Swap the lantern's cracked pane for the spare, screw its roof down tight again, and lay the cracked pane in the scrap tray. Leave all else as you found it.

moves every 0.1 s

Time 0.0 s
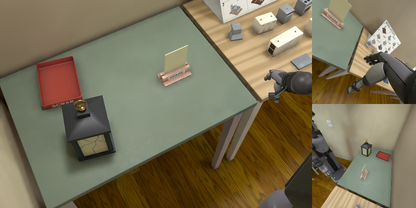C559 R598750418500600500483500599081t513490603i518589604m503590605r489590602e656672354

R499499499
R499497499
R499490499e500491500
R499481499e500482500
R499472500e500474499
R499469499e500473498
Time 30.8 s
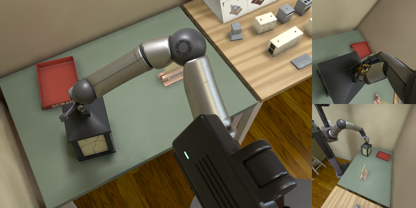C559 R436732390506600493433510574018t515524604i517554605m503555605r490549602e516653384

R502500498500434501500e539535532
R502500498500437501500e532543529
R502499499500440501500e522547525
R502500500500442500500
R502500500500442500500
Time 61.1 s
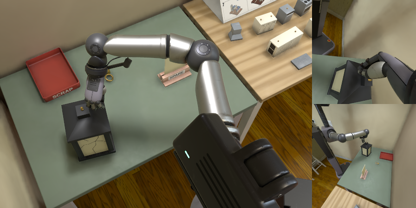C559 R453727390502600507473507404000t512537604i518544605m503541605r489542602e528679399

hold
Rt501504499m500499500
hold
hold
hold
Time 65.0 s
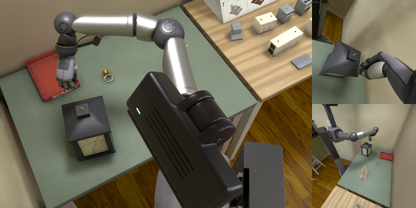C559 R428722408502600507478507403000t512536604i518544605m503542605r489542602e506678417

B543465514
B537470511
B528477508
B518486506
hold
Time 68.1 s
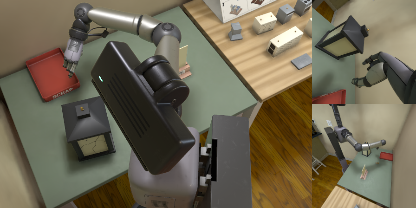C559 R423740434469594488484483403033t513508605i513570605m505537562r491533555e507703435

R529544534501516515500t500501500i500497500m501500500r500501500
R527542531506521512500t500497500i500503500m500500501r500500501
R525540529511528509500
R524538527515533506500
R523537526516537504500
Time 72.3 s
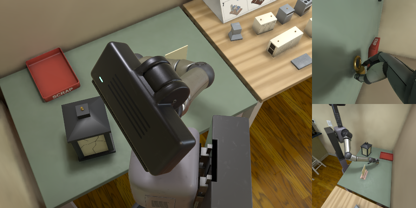C559 R442791467468573560412500453014t513521605i513557606m505537563r491534556e533727416

Rt502520493i503479493m500500497r500500497
Rt502527489i504472488
R500498499m500500497r500500497
R500489499t503526490m500500497e503494502
R500480499i503472488r500500498e505487505
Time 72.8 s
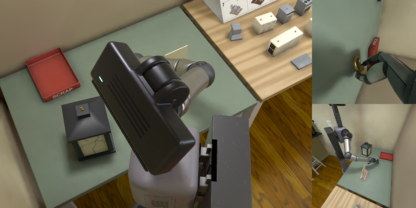C559 R442789467468573560412500453010t512524604i515556605m505537558r491534552e533727417

R500472498500501500500m500500497r500500498e507481506
R500470495498501499500e508479506
R504474489494501497500t504526489m500500498r500500498
R509482480489501495500i505474488m500500498r500501498
R517490466480503493500
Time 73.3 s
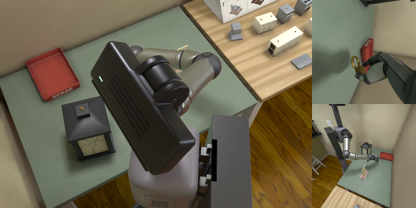C559 R445779463472579554411499455010t514524604i512555605m505537555r491534549e537718419

R523496454473504490500t502526489m500500498r500501498
R528500446467505488500e515487493
R529502442465505487500e514490492
R530503441463505486500e513493491
R530503441463505486500e511494492
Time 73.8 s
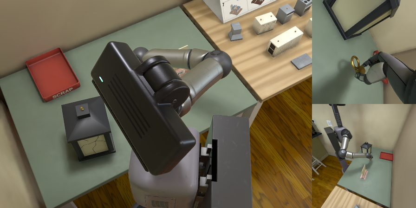C559 R458781437491599509407495463010t513524604i512555605m505537553r491535547e544711416

R530503441463505486500e509491495
R531504440463505486500e506486499
R531505440463505486500
R531506441463505487500e502492500
R529506445466505488500e501495500
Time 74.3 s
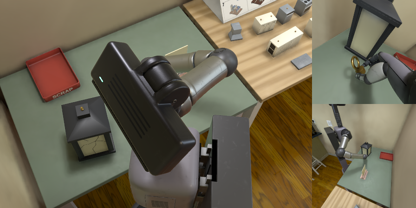C559 R472783410510589455404497473010t513524604i512555605m505537553r491535547e547707414

R526506450469504489500
R520504460475503491500
R515503471482502493500
R508501483490501496500
hold
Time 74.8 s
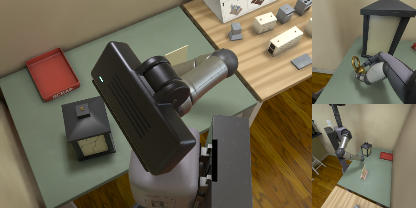C559 R480784395516570430403500477010t512524604i512555605m505537553r491535547e548707414

hold
hold
hold
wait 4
R499507500496500499500
R498514500493500498500
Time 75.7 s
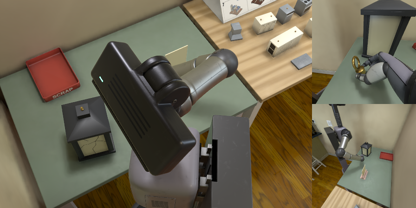C559 R480784395517569429403500477010t512524604i512555605m505537553r491535547e547708414

R498517500492500498500
R499516500493500498500
R499513499
R499510499
R499507500
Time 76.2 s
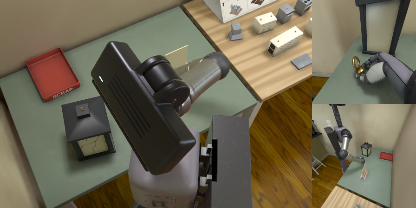C559 R480791395518562423403500477010t512524604i512555605m505537553r491535547e543714416

R499505502
hold
hold
hold
hold
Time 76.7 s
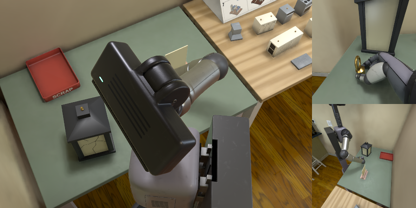C559 R480792395518562423403500477010t512524604i512555605m505537553r491535547e542715416

Rt501514496i502486495r500501500
Rt499500500i500499500r500500501
Rt500499500i500501500r500499500
Rt500498500i500502500r500499500
Rt500497500i500503500
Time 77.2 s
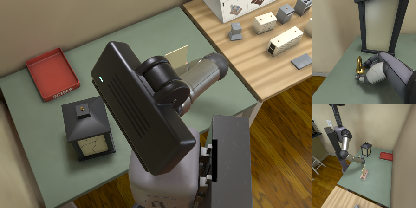C559 R480792395518562423403500477014t512521604i512558605m505537553r491535547e542715416

Rt500492500i500507500m500500502r500500502
Rt500485500i500512500m500500505r500499504
Rt500489500m500500505r500499505
Rm500500505r500499505
Rm500500504r500500504
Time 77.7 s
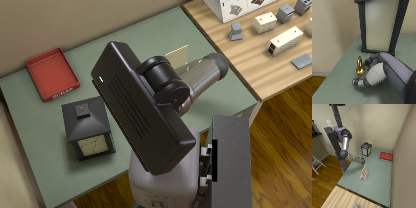C559 R480792395518562423403500477033t512508604i512570605m505537559r491533554e542715416

Rm500500503
Rm500500502
R499497502
R498492507m500500501
R496488512
R496485513
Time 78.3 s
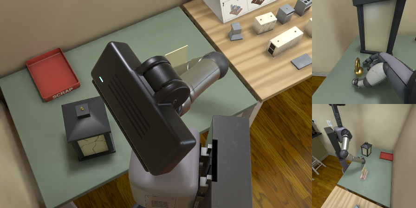C559 R479790397518562424403500477033t512508604i512570605m505537562r491534555e542714417

R496480512e503491501
R497473510e506489499
R496466509500501500500
R495462510501502499500
R488466517504506497500
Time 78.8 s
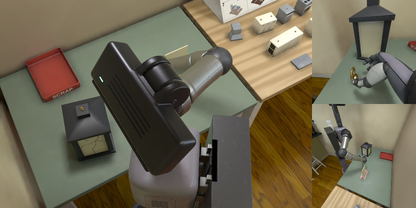C559 R478778403517562424402501479033t512508604i512570605m505537562r491534555e544708417

R477477530509513495500
R466488542514519493500
R459495551518524492500
R455497554519526490500
R452498553520526490500
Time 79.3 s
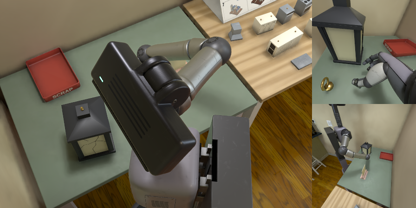C559 R466773419506574433401511503033t512508604i512570605m505537562r491534555e541700421

R449498548520526488500e466478524
R445499540519525487500
R439499530517525486500
R434500520514523486500
R430500511513523485500
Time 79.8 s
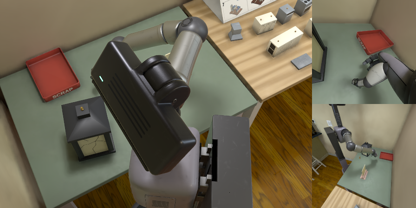C559 R439773439502590456416525547033t512508604i512570605m505537562r491534555e521690432

R426500506512523483500
R426499504512523482500
R429499503511522483500
R439499502510519485500
R453499501508515488500
